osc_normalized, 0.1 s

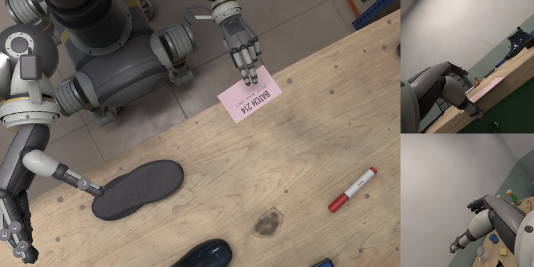R 524 -83 505, 96 29 0, 28 -95 16, 81, tips 13 -10 103, 18 89 104, 3 90 105, -11 90 102, -24 88 86. L 406 257 31, 82 -6 -57, -57 5 -82, 81, tips 13 10 103, 20 -86 105, 5 -89 105, -8 -33 56, -18 -32 50. Camera 534 84 998, -5 3 -100, 46 89 0

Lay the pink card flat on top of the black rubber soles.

[0.000, 0.000, 0.000, 0.000, 0.000, 0.000, -1.00, 0.000, 0.000, 0.000, 0.000, 0.000, 0.000, 0.000, 0.000, 0.000, 0.000, 0.000, 0.000, 0.000, 0.000, 0.000, 0.027, -0.014, -0.050, 0.000, 0.000, 0.000, -0.72, 0.000, -0.025, 0.000, 0.000, 0.025, 0.000, 0.000, 0.025, 0.000, 0.000, 0.000, 0.000, 0.000, 0.000, 0.000]
